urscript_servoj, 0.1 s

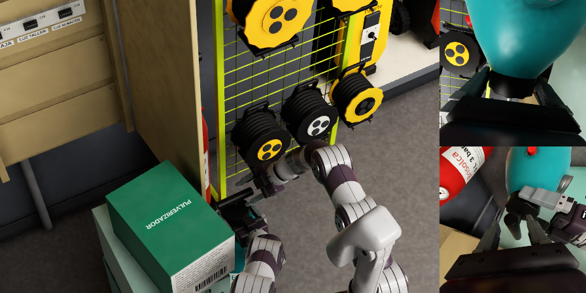R joints 10 63 10 73 -109 -41 13, 614 -145 550, 34 57 -75, -91 0 -42, 56. L joints -42 90 14 53 49 -59 -17, 606 -109 475, 97 -1 -26, 1 100 -1, 94. Torso joints 419. Camera -488 491 2363, 56 -28 -78, -47 -88 -2
servoj([0.1731, 1.1050, 0.1811, 1.2667, -1.9040, -0.7180, 0.2287]) # right
rq_move(103) # right
servoj([-0.7314, 1.5678, 0.2495, 0.9219, 0.8469, -1.0228, -0.3015]) # left
rq_move(0) # left
set_torso([0.419])

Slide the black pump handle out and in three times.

servoj([0.1559, 1.1443, 0.1721, 1.2300, -1.9013, -0.7122, 0.2445]) # right
servoj([-0.7286, 1.6034, 0.2353, 0.8898, 0.8475, -1.0142, -0.3096]) # left
